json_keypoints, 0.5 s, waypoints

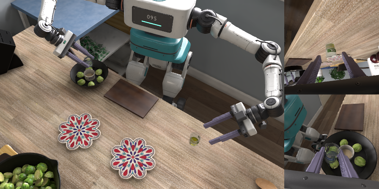R 351 -249 75, -19 71 -67, 95 -3 -30, 42. L 526 406 72, 41 -71 -57, 87 50 0, 66. Base. Camera 1140 329 978, -60 -22 -77, -37 93 3
{"right": {"points": [373.5, -335.2, 156.2, 321.3, -248.6, 84.6, 380.0, -250.3, 66.2]}, "left": {"points": [476.3, 491.4, 140.6, 562.9, 427.2, 72.6, 488.6, 384.5, 72.3]}, "base": [0.0, 0.0, 0.000]}

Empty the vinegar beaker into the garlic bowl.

{"right": {"points": [369.6, -327.8, 159.2, 321.9, -241.5, 84.7, 375.0, -252.8, 61.0]}, "left": {"points": [476.3, 491.4, 140.5, 562.8, 427.2, 72.5, 488.5, 384.5, 72.2]}}
